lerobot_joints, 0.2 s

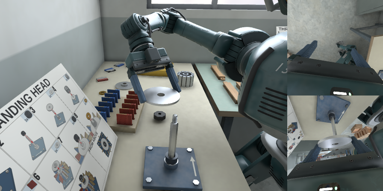R joints 112 46 -99 108 -36 65 -59, 369 -49 209, -27 65 -71, -93 -38 1, 99. L joints 140 25 66 116 50 70 94, -3 561 175, -1 0 -100, 84 -54 -1, 110. Torso joints 282. Base. Camera 472 428 449, -11 -88 -45, -99 12 0
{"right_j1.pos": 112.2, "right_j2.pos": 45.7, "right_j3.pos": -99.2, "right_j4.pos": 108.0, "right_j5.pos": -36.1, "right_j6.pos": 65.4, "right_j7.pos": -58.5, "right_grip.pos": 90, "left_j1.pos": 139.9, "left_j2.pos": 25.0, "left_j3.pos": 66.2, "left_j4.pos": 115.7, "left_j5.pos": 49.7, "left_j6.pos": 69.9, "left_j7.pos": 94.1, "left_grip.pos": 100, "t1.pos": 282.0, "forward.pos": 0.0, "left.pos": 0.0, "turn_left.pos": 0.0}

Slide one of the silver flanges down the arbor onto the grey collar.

{"right_j1.pos": 112.6, "right_j2.pos": 42.0, "right_j3.pos": -99.4, "right_j4.pos": 109.9, "right_j5.pos": -36.7, "right_j6.pos": 60.9, "right_j7.pos": -55.2, "right_grip.pos": 73, "left_j1.pos": 139.9, "left_j2.pos": 25.1, "left_j3.pos": 66.3, "left_j4.pos": 115.8, "left_j5.pos": 49.7, "left_j6.pos": 69.8, "left_j7.pos": 94.1, "left_grip.pos": 100, "t1.pos": 282.5, "forward.pos": -0.1, "left.pos": 0.0, "turn_left.pos": 0.0}
